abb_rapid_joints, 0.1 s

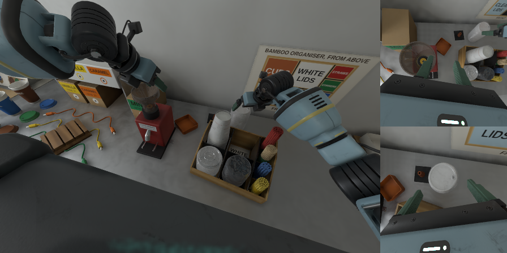R joints 80 14 -57 67 -133 75 20, 667 -81 166, 45 18 -87, 39 -92 0, 110. L joints 127 63 -98 126 -101 71 53, 469 245 342, 56 -15 -82, -25 -97 0, 49. Torso joints 493. Base. Head 17 49. Camera 121 23 594, 63 19 -75, 29 -96 0
T_ROB_R: MoveAbsJ [79.5,13.5,-57.4,66.7,-132.8,75.4,20.0], vmax, fine, tool0;
T_ROB_R: g_MoveTo 109.8;
T_ROB_L: MoveAbsJ [127.2,63.0,-98.3,126.4,-101.0,71.1,52.5], vmax, fine, tool0;
T_ROB_L: g_MoveTo 49.3;
Set_torso [492.8];
Set_base [0.0,0.0,0.0];
Set_head [17.1,48.7];

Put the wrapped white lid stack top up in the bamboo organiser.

T_ROB_R: MoveAbsJ [79.6,12.4,-57.6,64.0,-132.9,73.9,18.9], vmax, fine, tool0;
T_ROB_R: g_MoveTo 106.8;
T_ROB_L: MoveAbsJ [127.2,63.0,-98.3,126.4,-101.0,71.0,52.6], vmax, fine, tool0;
Set_base [0.0,0.1,0.0];
Set_head [17.0,48.7];
